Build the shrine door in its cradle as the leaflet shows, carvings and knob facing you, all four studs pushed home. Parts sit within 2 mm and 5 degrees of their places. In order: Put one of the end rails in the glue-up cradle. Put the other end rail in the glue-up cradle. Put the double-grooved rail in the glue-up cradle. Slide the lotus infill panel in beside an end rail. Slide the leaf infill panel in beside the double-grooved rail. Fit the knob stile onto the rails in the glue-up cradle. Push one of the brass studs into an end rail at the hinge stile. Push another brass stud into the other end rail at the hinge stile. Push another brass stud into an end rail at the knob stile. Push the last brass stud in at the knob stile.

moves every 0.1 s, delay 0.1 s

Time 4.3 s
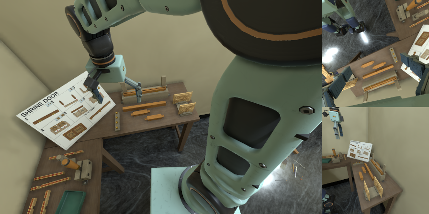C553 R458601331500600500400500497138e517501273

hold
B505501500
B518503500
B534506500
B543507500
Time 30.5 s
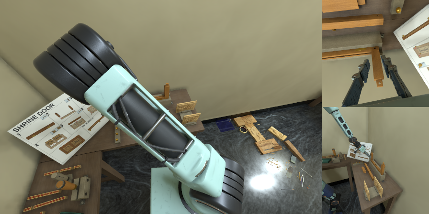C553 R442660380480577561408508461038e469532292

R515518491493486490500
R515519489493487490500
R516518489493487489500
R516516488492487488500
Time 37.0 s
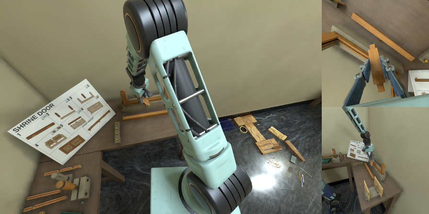C553 R469659385497596527449522417029e495526313

R502493510508512511500
R501495509508512511500
R500496507508512511500
R501497506508512511500
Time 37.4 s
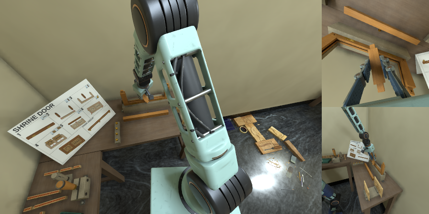C553 R470656389487591540431520431029e499523312

R501498505508512510500
R500499504508512510500
R499500503509512510500
R501500502509513510500
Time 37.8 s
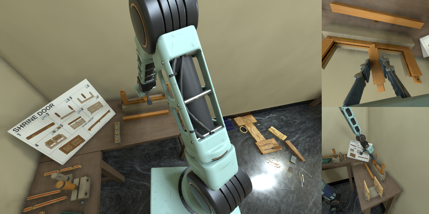C553 R470656392482583553417516447029e498523311

R501501502509513510500e494505503
R500501502509512510500
R501502501509512510500
R499502500509512510500
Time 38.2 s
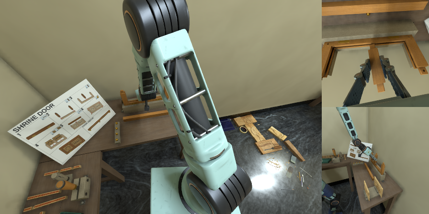C553 R470656392481571568406508466029e495525312

R500502500508510508500
R501502501507508506500
hold
hold
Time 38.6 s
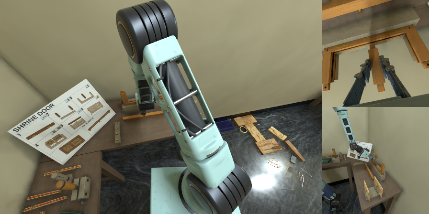C553 R470657393484561578402500480029e491529314

R499500500500500500500
hold
hold
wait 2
R500502500500500499500
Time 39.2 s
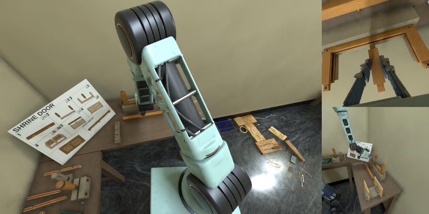C553 R470657393484561578402500480029e490530314

R500505500501500499500
R499506500501500499500
R500506499
R500505499
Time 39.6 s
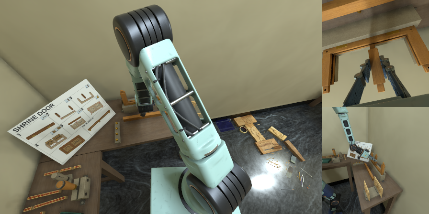C553 R470659393485560578402502480029e489532315

R500506500
R500507500
R500506500
R500505500
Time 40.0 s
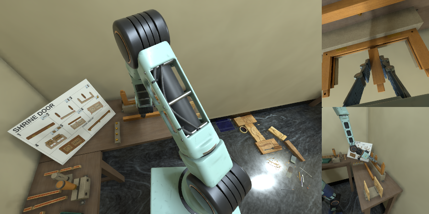C553 R470662393485560578402502480029e488534316

R500505500
R500506500
R500506500
R500504499
